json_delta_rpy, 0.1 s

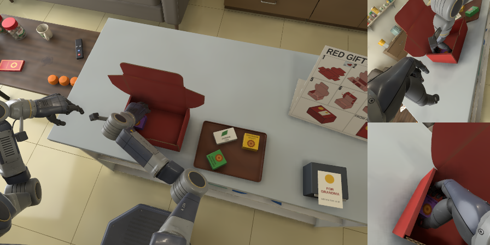R 536 81 30, 0 0 -100, 100 0 0, 72, tips 15 3 125, 21 90 126, 4 90 125, -12 91 121, -28 92 108. L 444 269 153, 10 -10 -99, -70 70 -15, 41, tips 15 -8 124, 15 -85 125, 7 -44 74, -10 -40 66, -21 -39 59. Base. Camera 202 -251 952, 37 14 -92, 26 -96 -4

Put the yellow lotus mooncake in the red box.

{"right": {"position": {"x": 0.0, "y": 0.0, "z": 10.0}}}
